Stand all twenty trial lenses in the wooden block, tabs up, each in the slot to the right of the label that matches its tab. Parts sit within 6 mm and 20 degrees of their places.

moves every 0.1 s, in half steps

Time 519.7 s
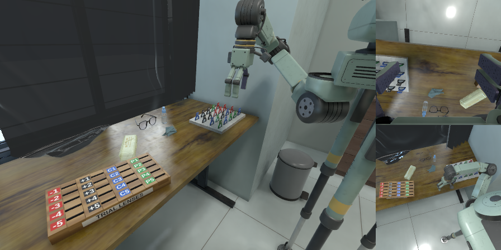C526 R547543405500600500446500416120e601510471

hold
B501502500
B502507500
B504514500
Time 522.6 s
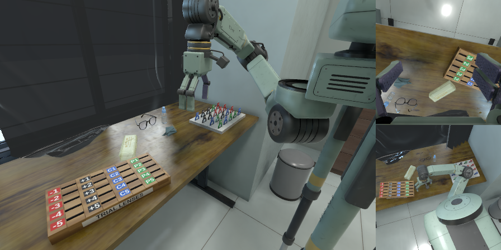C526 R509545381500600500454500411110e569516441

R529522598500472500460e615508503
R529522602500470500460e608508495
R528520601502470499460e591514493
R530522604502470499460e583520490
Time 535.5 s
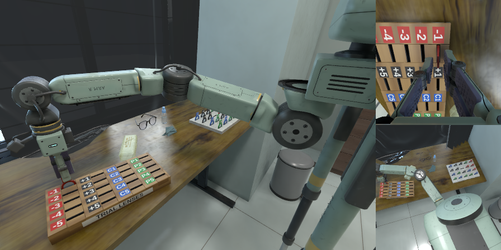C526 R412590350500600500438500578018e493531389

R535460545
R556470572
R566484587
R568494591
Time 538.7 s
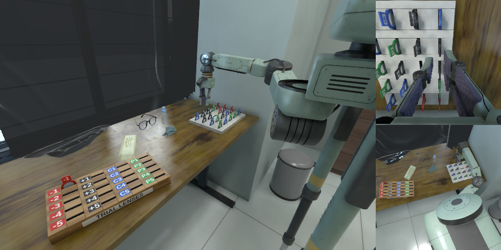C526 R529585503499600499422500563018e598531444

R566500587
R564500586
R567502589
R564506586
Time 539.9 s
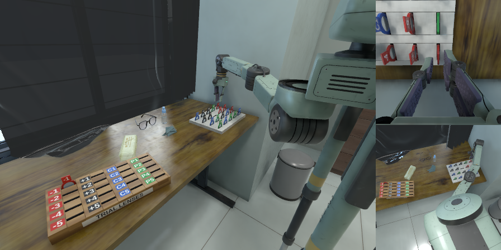C526 R553590534500600500422500563018e578538447

R500514500
R500526500
R500528500
R500522500500498500482
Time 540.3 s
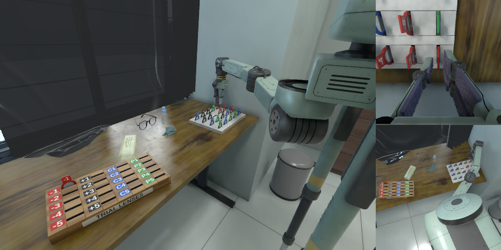C526 R553594534500600500422500563018e580540448

R500514500
R500508500
R500504500
hold
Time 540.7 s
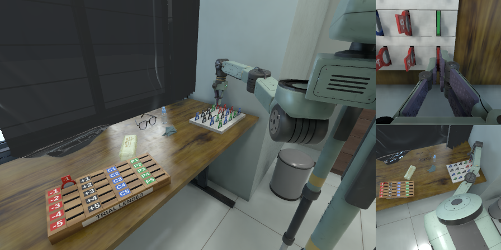C526 R553596534500600500422500563003e580541448

hold
R500478500
R499450498
R492422489
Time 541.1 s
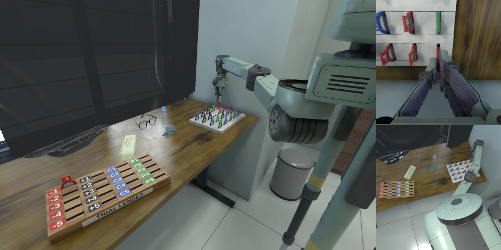C526 R553589534500600500422500563003e579538447

R480414474
R463428452
R451454429
R442476415
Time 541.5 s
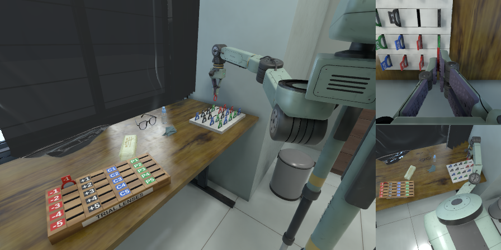C526 R544575521500600501422499563003e588530445

R436492409498502501500
R435500410
R435502410496502502500
R435502410496502502500
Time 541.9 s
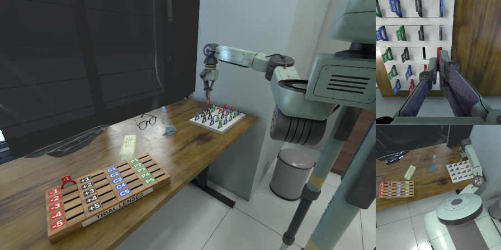C526 R530574502500600501423499564003e597527442

R434502408498504501500
R433500407498504501500e495480496
R431500407498504501500e487482498
R432502409498506501500
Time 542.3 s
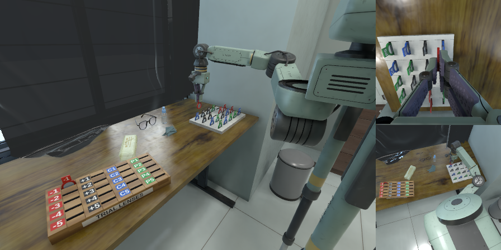C526 R518574484500600501425500566003e597523441

R435502410498506501500
R435500410498504501500
R435500410498504501500
R435500410498506501500
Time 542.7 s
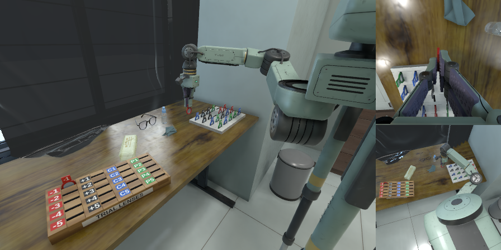C526 R501575461500600501428500569003e591521442

R434500408498506501500
R436500412500506500500
R435500410500506500500
R434500408498506501500e434514508
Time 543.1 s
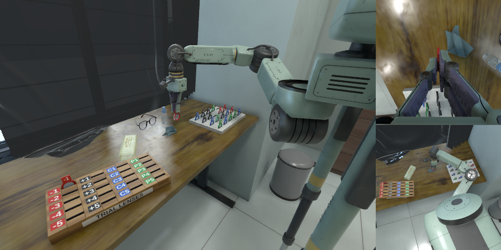C526 R487575441500600501431500572003e579518442

R437500411498506501500e431520507
R436500412498506501500
R435500410500504500500
R434500408500504500500
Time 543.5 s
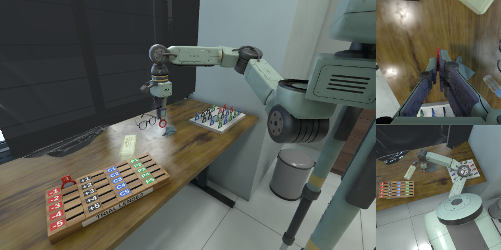C526 R473575421501600501434500575003e562519442

R436500412498506501500
R435500410498506501500
R437500411500504500500
R435500410e413520471
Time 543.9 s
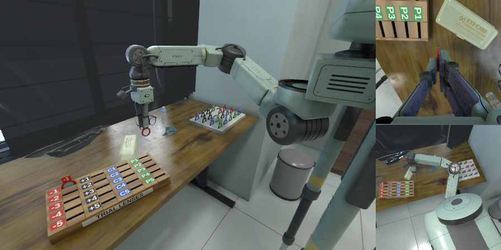C526 R458575402501600500437501577003e544517436

R434500408499502503500e411528468
R436500412499504503500e417512458
R436500409e418502448
R437500411
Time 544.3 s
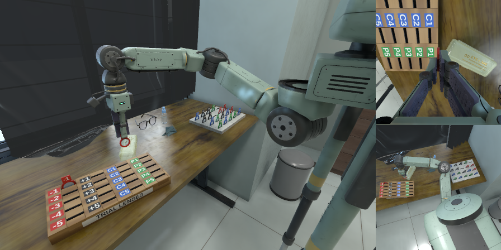C526 R444575381501600500438501579003e525521427

R435500410500500500500
R435500410
R434500408
R437500414
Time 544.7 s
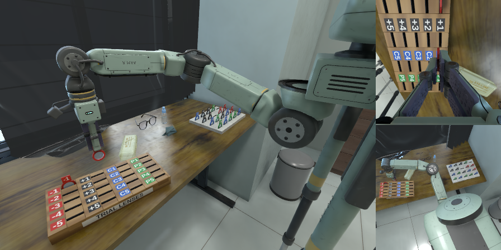C526 R431575364502600500438501579003e508522410

R436502414
R443506422
R452508435
R466512457
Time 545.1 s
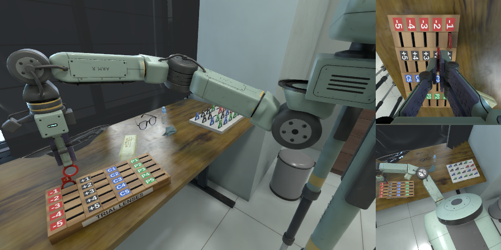C526 R418576345501600500438501579003e496524392

R479514473
R490510489
R496504497
hold
hold
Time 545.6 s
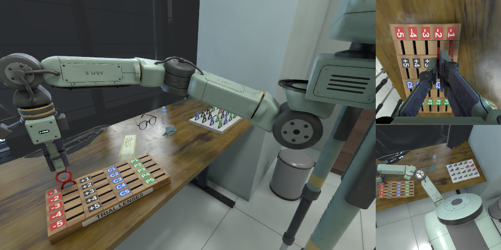C526 R416578343501600500438500579003e494526387

R500520500
R500540500
R500548500
R500542500501502502500
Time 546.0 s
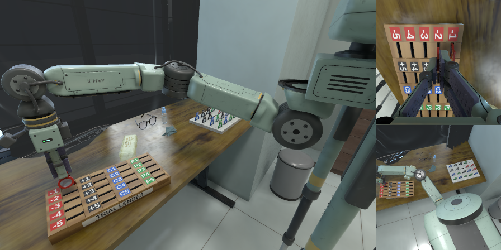C526 R416585343501600500438501579003e493529389

R501538502
R501532502
R498524501
R498518501500500500512
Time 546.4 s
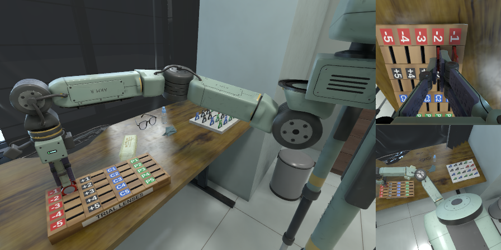C526 R416592343500600500439500579003e493532390

R500510500
hold
R500500500
hold
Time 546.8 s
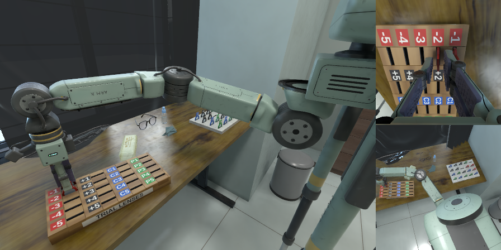C526 R416593343500600500439500579018e493533390

hold
hold
hold
hold
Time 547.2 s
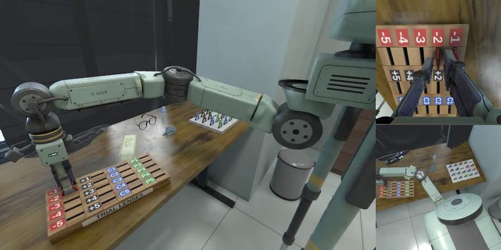C526 R416593343500600500439500579018e493533390

hold
hold
hold
hold
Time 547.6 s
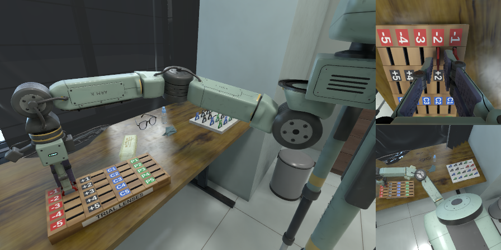C526 R416593343500600500439500579018e493533390

hold
R505480506
R513460516
R533460541
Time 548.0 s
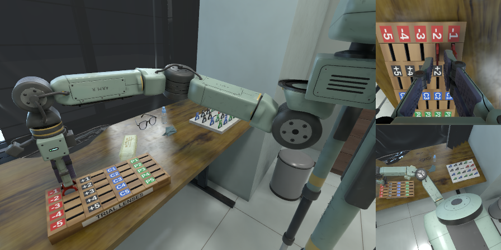C526 R417589345500600500439500579018e494530392

R552472565
R563484577
R566494583499498498500
R567498584
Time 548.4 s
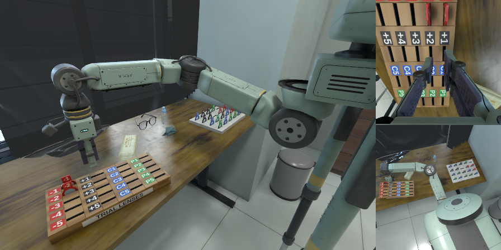C526 R430585360499600500439499579018e506526410

R570500585
R570502585499498498500
R569502584499496498500
R568500582
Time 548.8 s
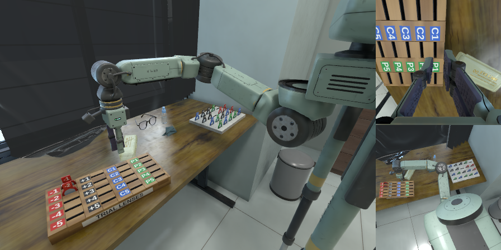C526 R445585379499600500437500578018e522524426

R570500585501496497500
R566500583
R567502585499496498500
R566500583500494500500
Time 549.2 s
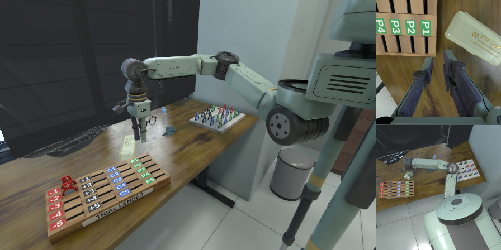C526 R460585398500600500435500576018e541524437

R566500583500494500500
R566500583499494498500
R565500581501494497500
R568500582501496497500
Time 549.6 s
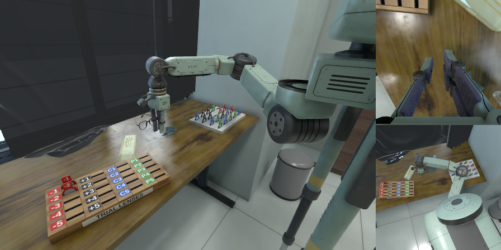C526 R474585416499600500432500573018e561526444

R569500584502496499500
R567500585500494500500
R567500585500494500500
R566500583502494499500
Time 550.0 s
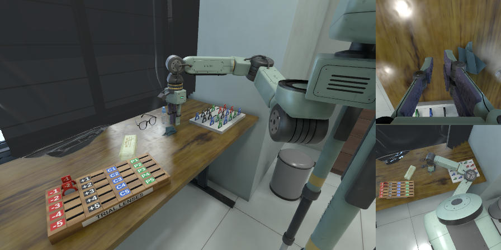C526 R490584434499600500429500570018e580528445

R567500585501494497500
R566500583499496498500
R566502583500496500500
R565500581502494499500
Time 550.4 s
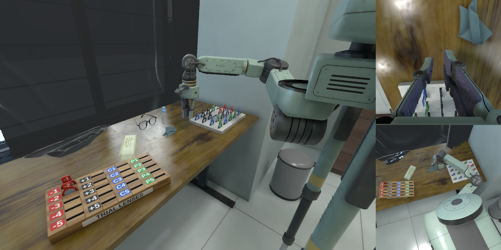C526 R505585453499600500426500567018e595530444

R565500581
R566500583502496499500
R568500582500496500500
R568500582500496500500
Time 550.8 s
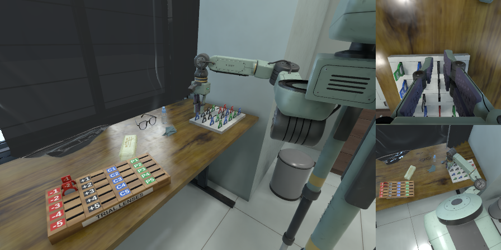C526 R519584471500600500424500565018e605532442

R567500585
R566500583502498499500
R566500583
R566500583
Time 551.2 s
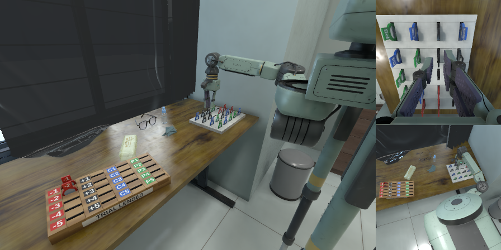C526 R535585490500600499423500563018e609534440

R565500581
R567500585
R563500582
R566502583
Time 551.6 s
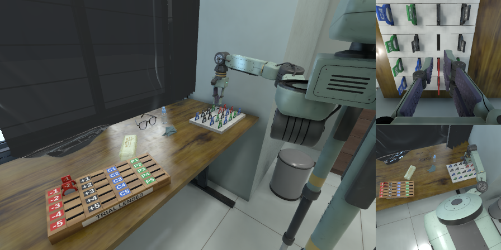C526 R549585508500600499423500563018e608535441

R562506578
R555510570
R543516556
R526520536
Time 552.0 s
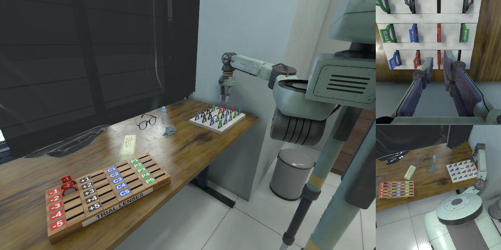C526 R562587523500600499423500563018e602537443

R513520520
R503514510
hold
hold
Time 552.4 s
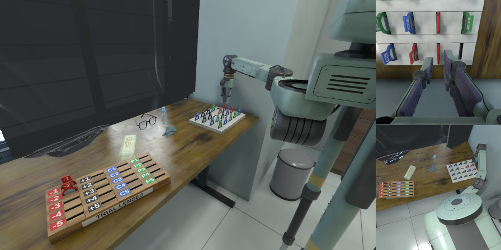C526 R564590526500600500423500563018e600538444

hold
R500512500
R500526500500498500500
R502528499
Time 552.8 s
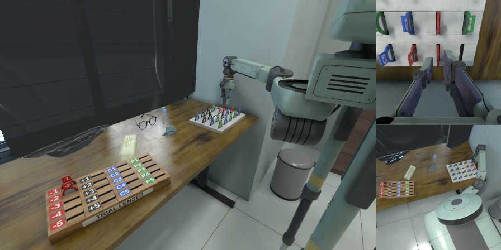C526 R564592526500600500423500563018e601540444

R500522500500500500482
R500514500
R498510501
hold
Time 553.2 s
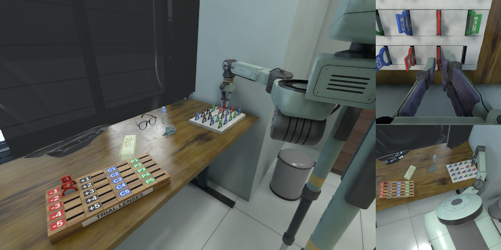C526 R564596526500600500422500563006e602541444

hold
hold
hold
hold
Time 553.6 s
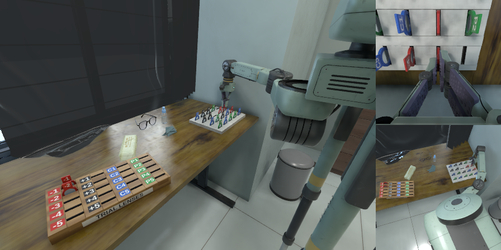C526 R564596526500600500422500563003e601542444

R499478498
R499452498
R494424489
R483412477
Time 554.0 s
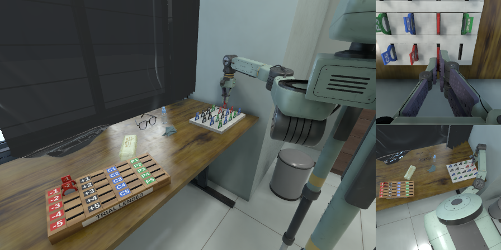C526 R563587525500600500422500563003e601537444

R467426454
R451452433
R440476421
R437490415
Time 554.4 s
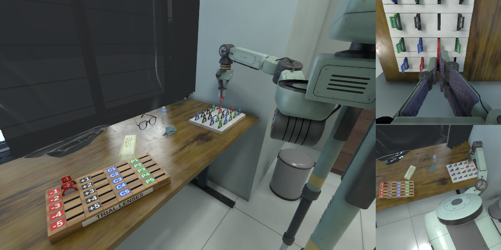C526 R553575512500600501422500563003e607530440

R435500415
R435500415498502501500
R434502413498504501500
R436502412
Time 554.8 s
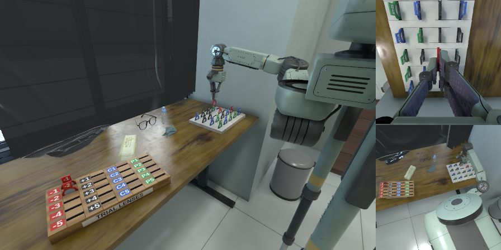C526 R539575493500600501423500564003e610528439

R435502415498504501500
R435500415
R435500415498504501500
R435502415498506501500
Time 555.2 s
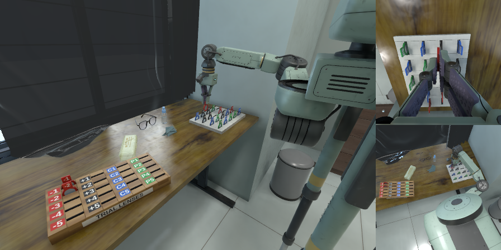C526 R525575474500600501425499566003e607526439

R435502415e467496511
R434500413498504501500e461496512
R435500415498506501500
R435500415498506501500
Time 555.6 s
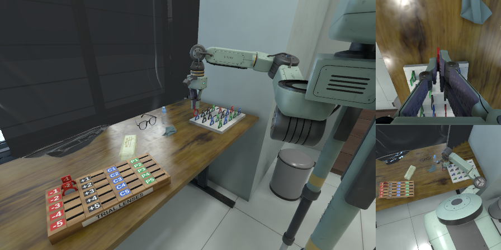C526 R510575455500600501428500569003e599525441

R435500415498506501500
R436500414498506501500
R436500414500506500500
R435500415500506500500
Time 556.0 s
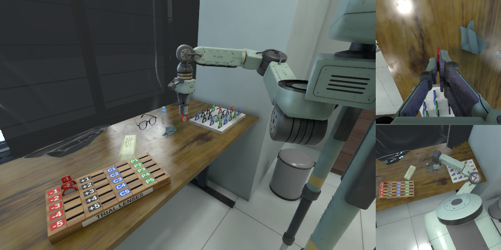C526 R496575436500600501431500572003e586521443

R435500415498504501500
R437500418498504501500
R435500415498506501500
R436500416e416506495
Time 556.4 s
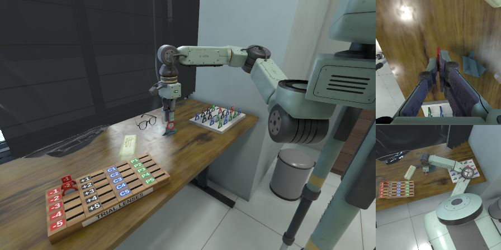C526 R482575417501600500434500575003e568518442

R436500416500504500500e409520494
R437502415500506500500e411512486
R436500414
R436500416501504502500
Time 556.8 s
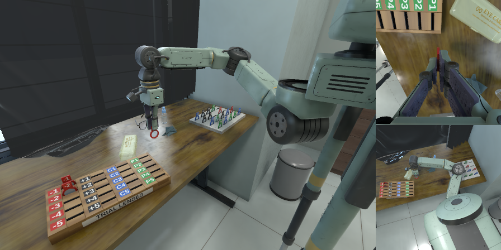C526 R468575398501600500436501577003e548520438

R435500415
R435500415499502503500
R435500415498502501500
R437500415
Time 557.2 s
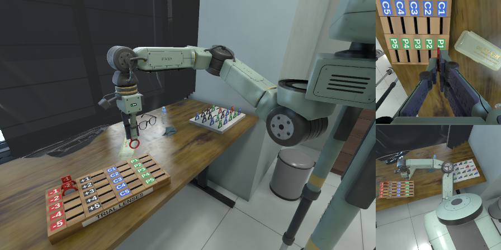C526 R453575379501600500438501578003e529518428

R437500415
R436500416
R436500416
R436500416
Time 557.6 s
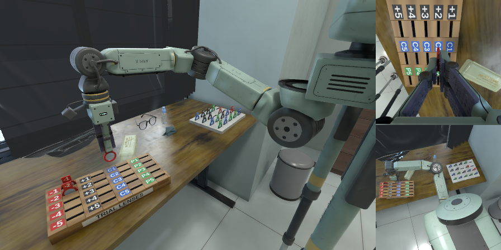C526 R439575360501600500438501578003e511519413

R436502416
R438504417
R448506430
R457508444
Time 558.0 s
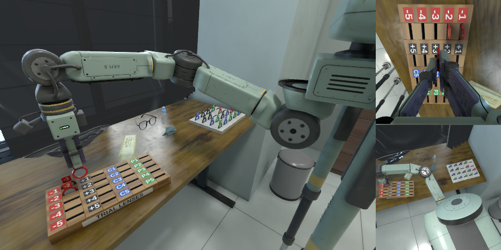C526 R426576343501600500438501578003e498522395

R468512460
R480514479
R491508491
hold
